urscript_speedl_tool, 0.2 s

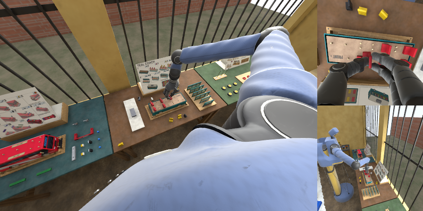R 97 742 585, -6 100 -2, -90 -6 -44, 2, tips 0 -13 176, 15 11 178, -15 12 178. Base. Head -27 57. Camera 912, 0 84 55, 100 0 0

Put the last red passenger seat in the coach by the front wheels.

speedl(in_tool([0.090, -0.099, 0.094, 0.00, -0.01, 0.20]), a=5)
rq_move(255)
set_thumb([0.000, 0.000, 0.000])
set_index([0.000, 0.000, 0.000])
set_middle([0.000, 0.000, 0.000])
set_base([0.000, 0.000, 0.00])
set_head([0.00, 0.00])
